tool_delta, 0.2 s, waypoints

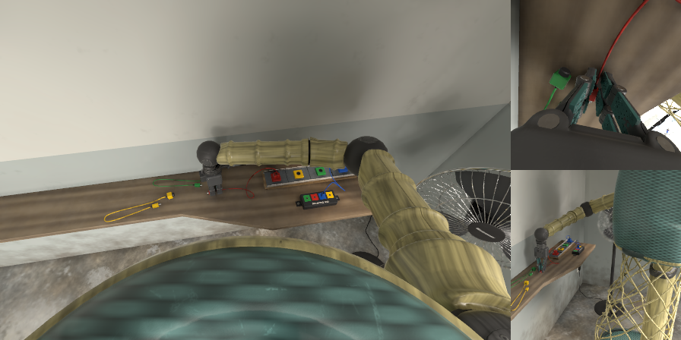R -167 827 491, -6 100 -1, 29 0 -96, 12. Head 1 55. Camera 847, 0 81 58, 100 0 0

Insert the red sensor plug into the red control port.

R504501487501499500488 E501500
